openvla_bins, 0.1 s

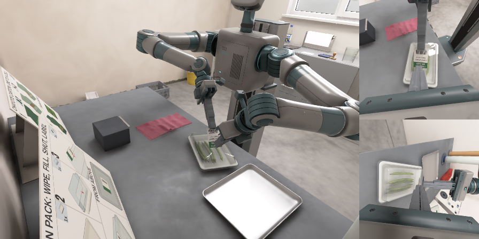R 124 26 848, 14 94 -31, 17 -33 -93, 0. L 139 85 796, -29 43 86, 90 -19 40, 0. Base. Camera 567, 4 -86 -51

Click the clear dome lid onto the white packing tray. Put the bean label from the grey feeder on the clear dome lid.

128 130 131 128 127 128 0 128 128 128 128 128 128 0 128 128 128
